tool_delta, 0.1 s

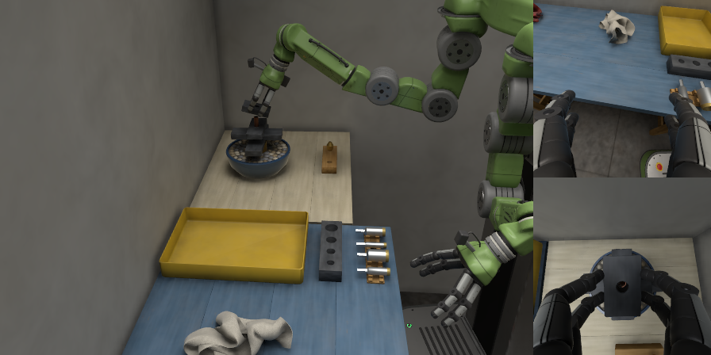R -57 627 1545, -46 89 6, 12 -1 99, 48, tips 18 -31 146, 18 32 146, -18 32 146, -18 -32 146. L 312 755 805, -76 65 -2, -3 -1 100, 126, tips 18 74 147, 18 -74 147, -18 -74 147, -18 74 147. Base. Camera 856, -2 50 87, 100 4 0

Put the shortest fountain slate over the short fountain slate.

R492499507501500500485t500520494i500470490m500470490r500528491 L500500500500500500500 B500500500
